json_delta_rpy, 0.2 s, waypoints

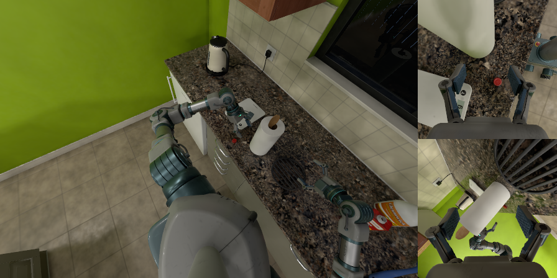R 501 -44 158, 33 76 -57, -72 -19 -67, 96. L 434 284 135, 21 -55 -81, -97 -19 -12, 74. Base. Camera 27 54 854, 28 37 -89, 80 -60 0

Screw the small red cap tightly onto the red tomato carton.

{"right": {"position": {"x": 3.6, "y": -47.4, "z": -7.4}, "rotation": {"roll": -6.6, "pitch": -13.9, "yaw": 2.3}}, "left": {"position": {"x": -8.3, "y": 6.6, "z": -8.6}, "rotation": {"roll": 6.1, "pitch": 0.0, "yaw": -3.5}, "grip": 0.73}, "base": {"forward": 0.1, "left": 0.2, "turn_left": 0.0}}
